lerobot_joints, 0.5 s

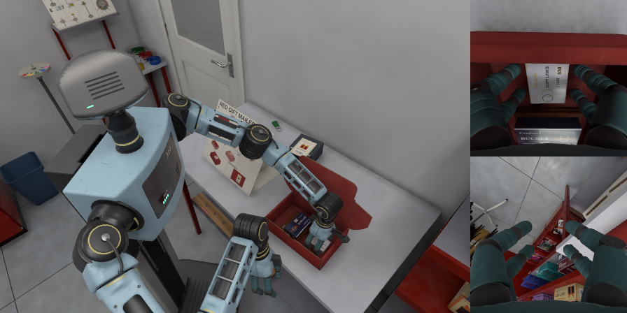R joints 55 39 -72 122 -131 106 170, 411 -137 165, 22 -18 -96, 14 98 -15, 40, tips 18 -28 131, 19 28 131, -19 28 131, -19 -28 131. L joints 67 6 -95 40 -100 69 -88, 568 92 21, -1 0 -100, -57 -82 0, 64, tips 19 38 131, 19 -42 131, -19 -40 131, -19 38 131. Torso joints 798. Base. Camera 446 -462 991, -19 69 -70, 98 19 -8
{"right_j1.pos": 55.3, "right_j2.pos": 38.5, "right_j3.pos": -72.2, "right_j4.pos": 121.5, "right_j5.pos": -130.9, "right_j6.pos": 105.8, "right_j7.pos": 170.4, "right_grip.pos": 36, "right_thumb_x.pos": 18.1, "right_thumb_y.pos": -28.0, "right_thumb_z.pos": 131.5, "right_index_x.pos": 18.6, "right_index_y.pos": 28.3, "right_index_z.pos": 130.9, "right_middle_x.pos": -18.6, "right_middle_y.pos": 28.4, "right_middle_z.pos": 131.2, "right_ring_x.pos": -18.6, "right_ring_y.pos": -27.9, "right_ring_z.pos": 131.2, "left_j1.pos": 67.4, "left_j2.pos": 6.0, "left_j3.pos": -94.5, "left_j4.pos": 39.8, "left_j5.pos": -99.8, "left_j6.pos": 68.8, "left_j7.pos": -88.0, "left_grip.pos": 57, "left_thumb_x.pos": 18.8, "left_thumb_y.pos": 38.0, "left_thumb_z.pos": 130.8, "left_index_x.pos": 18.6, "left_index_y.pos": -42.2, "left_index_z.pos": 131.0, "left_middle_x.pos": -18.6, "left_middle_y.pos": -39.8, "left_middle_z.pos": 131.1, "left_ring_x.pos": -18.6, "left_ring_y.pos": 38.5, "left_ring_z.pos": 131.1, "t1.pos": 798.3, "forward.pos": 0.0, "left.pos": 0.0, "turn_left.pos": 0.0}

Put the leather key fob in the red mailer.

{"right_j1.pos": 55.3, "right_j2.pos": 38.5, "right_j3.pos": -72.2, "right_j4.pos": 121.5, "right_j5.pos": -130.9, "right_j6.pos": 105.8, "right_j7.pos": 170.4, "right_grip.pos": 36, "right_thumb_x.pos": 18.1, "right_thumb_y.pos": -27.8, "right_thumb_z.pos": 131.4, "right_index_x.pos": 18.6, "right_index_y.pos": 28.3, "right_index_z.pos": 131.7, "right_middle_x.pos": -18.6, "right_middle_y.pos": 28.1, "right_middle_z.pos": 131.2, "right_ring_x.pos": -18.6, "right_ring_y.pos": -27.6, "right_ring_z.pos": 131.1, "left_j1.pos": 76.3, "left_j2.pos": 14.9, "left_j3.pos": -92.6, "left_j4.pos": 58.2, "left_j5.pos": -98.1, "left_j6.pos": 78.1, "left_j7.pos": -80.1, "left_grip.pos": 54, "left_thumb_x.pos": 18.8, "left_thumb_y.pos": 38.7, "left_thumb_z.pos": 130.8, "left_index_x.pos": 18.6, "left_index_y.pos": -38.1, "left_index_z.pos": 131.0, "left_middle_x.pos": -18.6, "left_middle_y.pos": -37.8, "left_middle_z.pos": 131.1, "left_ring_x.pos": -18.6, "left_ring_y.pos": 37.4, "left_ring_z.pos": 131.1, "t1.pos": 798.3, "forward.pos": 0.0, "left.pos": 0.0, "turn_left.pos": 0.0}
